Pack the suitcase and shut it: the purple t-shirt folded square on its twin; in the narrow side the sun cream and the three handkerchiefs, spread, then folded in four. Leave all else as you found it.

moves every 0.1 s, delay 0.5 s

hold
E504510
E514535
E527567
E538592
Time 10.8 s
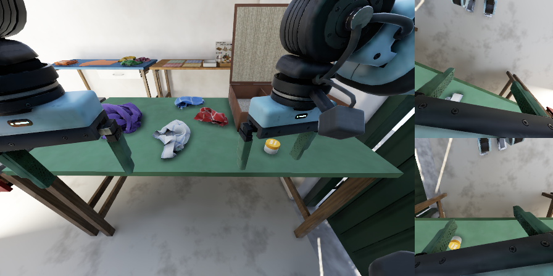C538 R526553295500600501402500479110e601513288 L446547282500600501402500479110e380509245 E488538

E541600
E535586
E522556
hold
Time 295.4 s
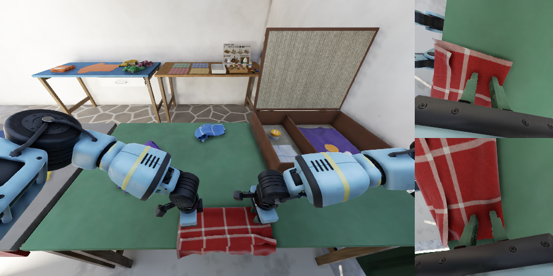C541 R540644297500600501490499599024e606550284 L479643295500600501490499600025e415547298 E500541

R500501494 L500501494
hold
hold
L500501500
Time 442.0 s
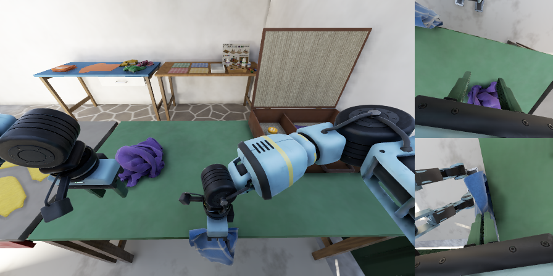C541 R501626280500599484499516599003e572544299 L431590292500600509400500500051e362523256 E500541

R499512539e490507501
R499510539e488506502
R499508538
R500507536
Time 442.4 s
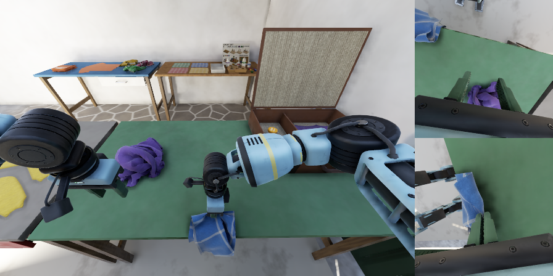C541 R501633296500598483499517598003e572550299 L431590292500600509400500500051e362523256 E500541

R500505536502500500500
R499506534
R499505534
R500505532502500500500
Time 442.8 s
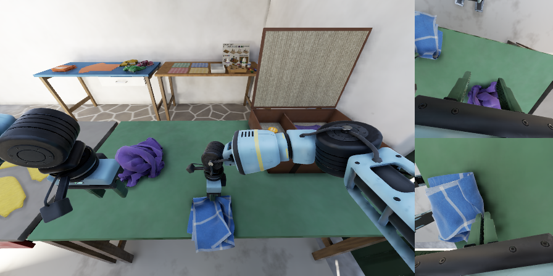C541 R500638313500598482499518598003e568554299 L431589291500600509400500500051e362523256 E500541

R500504529
R500503523502500500500
R500503517
R500502510
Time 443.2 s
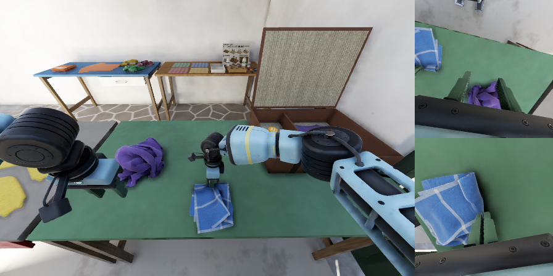C541 R500640328500599483499517599003e562558299 L431589291500600509400500500051e362523256 E500541

R500502503501500500500
hold
hold
R500502500500500500510
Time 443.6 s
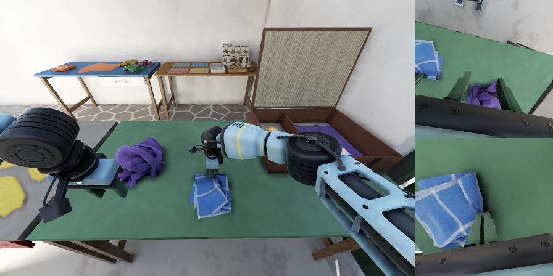C541 R500641340500599485499515599004e554561299 L431589291500600509400500500051e362523256 E500541

R500502501500500500506
R500501501501500500507
hold
R501499500
